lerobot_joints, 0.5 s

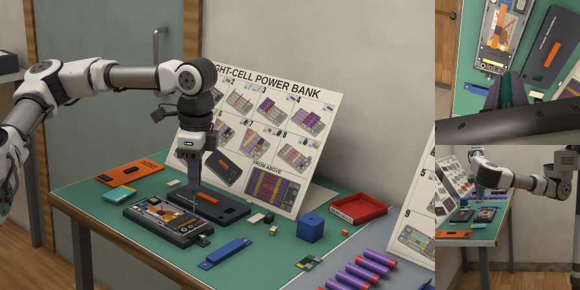R joints -57 104 73 115 70 99 -18, 657 -25 960, 0 0 -100, 69 73 0, 14. Torso joints 538. Base. Camera 132 -912 1466, 51 77 -38, 84 -53 3
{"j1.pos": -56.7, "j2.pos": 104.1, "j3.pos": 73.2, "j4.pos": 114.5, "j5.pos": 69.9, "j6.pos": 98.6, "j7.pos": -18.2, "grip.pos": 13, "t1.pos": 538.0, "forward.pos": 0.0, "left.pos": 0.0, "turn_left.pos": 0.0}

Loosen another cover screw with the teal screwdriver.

{"j1.pos": -57.7, "j2.pos": 103.7, "j3.pos": 72.7, "j4.pos": 115.1, "j5.pos": 70.1, "j6.pos": 99.2, "j7.pos": 45.0, "grip.pos": 0, "t1.pos": 537.9, "forward.pos": 0.1, "left.pos": 0.0, "turn_left.pos": 0.0}
